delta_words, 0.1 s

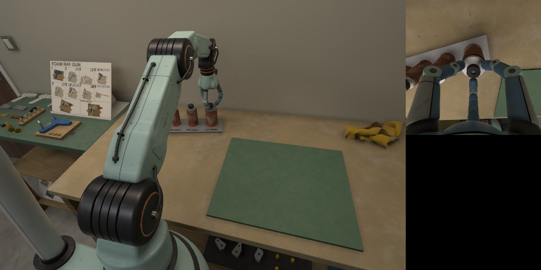R -15 541 912, 1 100 0, 63 0 -78, 37, tips 0 -26 147, 23 13 146, -23 13 146. Base. Camera 664, -6 62 78, 100 9 0

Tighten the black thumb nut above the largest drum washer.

R right 0 ccw 27 open 1t500499500i501501500m500500500 B500500500
